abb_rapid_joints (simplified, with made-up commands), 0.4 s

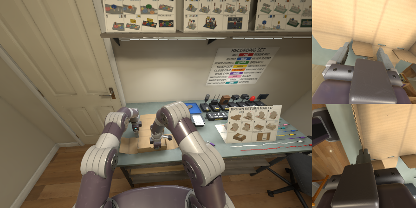R joints -23 34 21 101 0 23 -70, 410 -44 61, 0 0 -100, 100 4 0, 3. L joints -9 58 17 59 0 47 -79, 573 107 42, 0 0 -100, -100 -4 0, 86. Torso joints 766. Base. Head -5 40. Camera 27 -7 792, 77 -7 -64, -8 -100 0
T_ROB_R: MoveAbsJ [-22.5,34.4,21.3,101.5,0.0,22.6,-69.6], v10, fine, tool0;
T_ROB_R: g_MoveTo 2.6;
T_ROB_L: MoveAbsJ [-9.0,57.5,16.6,58.7,0.2,47.2,-78.6], v10, fine, tool0;
T_ROB_L: g_MoveTo 85.7;
Set_torso [766.2];
Set_base [0.0,0.0,0.0];
Set_head [-4.9,39.6];

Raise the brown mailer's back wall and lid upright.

T_ROB_R: MoveAbsJ [-22.5,35.1,21.4,101.1,0.2,22.4,-70.1], v10, fine, tool0;
T_ROB_R: g_MoveTo 0.2;
T_ROB_L: MoveAbsJ [-8.9,57.5,16.5,58.7,0.3,47.8,-79.3], v10, fine, tool0;
T_ROB_L: g_MoveTo 75.7;
